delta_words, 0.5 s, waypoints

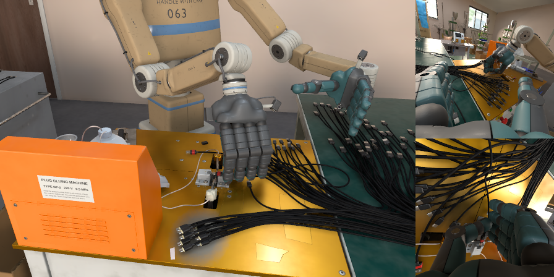R 85 431 694, 10 92 -39, 23 -40 -89, 0, tips 0 3 171, 43 21 185, 14 21 185, -14 21 185, -43 21 185. L 339 326 876, -67 7 -74, -74 -20 65, 156, tips 0 97 180, 43 -93 183, 14 -93 183, -14 -93 183, -43 -93 183. Camera 1240, 0 45 89, 100 -1 0

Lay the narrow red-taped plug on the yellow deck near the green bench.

R right 2 up 30 away 2 tipaway 0t500499501i500494498m500494498r500494498l500494498 L away 1 tipaway 0
